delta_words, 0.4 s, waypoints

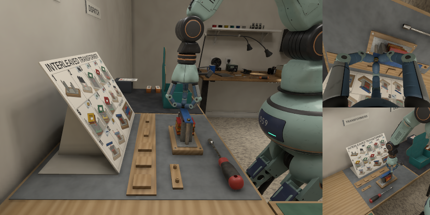R 83 212 653, 0 100 0, -20 0 -98, 13, tips 0 -15 133, 13 7 133, -12 7 133. Base. Camera 311, 1 31 95, 100 -3 0

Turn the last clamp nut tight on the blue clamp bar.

R right 0 ccw 49 open 1t500500500i500500500m500500500
